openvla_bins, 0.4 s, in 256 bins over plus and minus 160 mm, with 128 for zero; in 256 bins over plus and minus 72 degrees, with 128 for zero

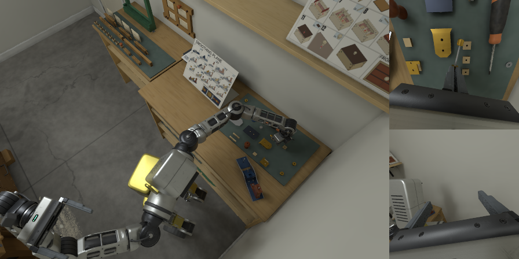R -321 281 601, 93 36 1, -31 82 -48, 110. L 501 78 1320, 6 47 88, 88 -44 17, 3. Base. Camera 1321, -7 -46 -88

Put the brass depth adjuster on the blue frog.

128 128 128 128 128 128 255 103 146 119 120 162 175 1 128 128 128
